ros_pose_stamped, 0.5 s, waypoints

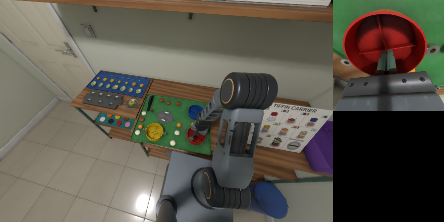R 366 58 21, 1 0 -100, 28 96 0, 1. Base. Head 14 55. Camera 9 184 744, 55 14 -82, 25 -97 0
pose: {position: {x: 0.3660, y: 0.0575, z: 0.0212}, orientation: {x: 0.139, y: 0.990, z: 0.002, w: 0.003}}
gripper: {position: 0.0014}
base: {forward: 0.0000, left: 0.0000, turn_left: 0.000}
head: {pan: 0.253, tilt: 0.968}

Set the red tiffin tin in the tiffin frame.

pose: {position: {x: 0.4521, y: 0.0108, z: 0.1279}, orientation: {x: 0.399, y: 0.917, z: 0.002, w: 0.006}}
gripper: {position: 0.0000}
